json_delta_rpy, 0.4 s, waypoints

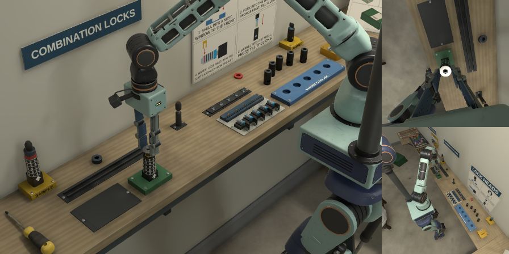R 375 440 129, -1 -1 -100, 100 0 -1, 33. Base. Camera -614 1270 1154, 57 -56 -60, -71 -71 0

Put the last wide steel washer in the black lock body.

{"arm": {"position": {"x": 0.0, "y": 0.0, "z": -12.8}, "rotation": {"roll": 0.3, "pitch": -0.2, "yaw": 0.9}, "grip": 0.21}}
